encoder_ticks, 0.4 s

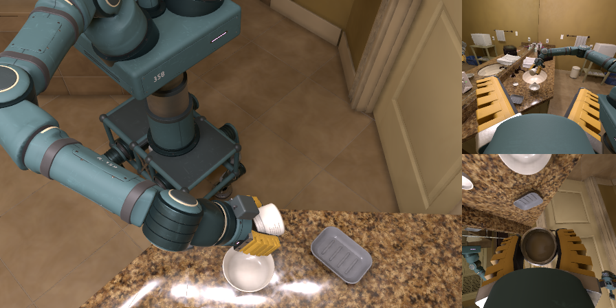R joints 57 65 71 78 142 -56 115, 662 -283 223, 31 68 -67, -91 41 0, 49. L joints 21 19 4 100 65 83 51, 540 195 470, 18 -98 -7, -98 -18 -11, 87. Torso joints 216. Camera 834 -550 890, -39 42 -82, 72 70 2
2698,2789,2851,2935,3665,1412,3353,49,2288,2267,2088,3180,2791,2996,2632,87,216

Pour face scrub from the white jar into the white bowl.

2722,2735,2974,2932,3704,1377,3431,40,2289,2267,2088,3181,2791,2997,2632,87,216
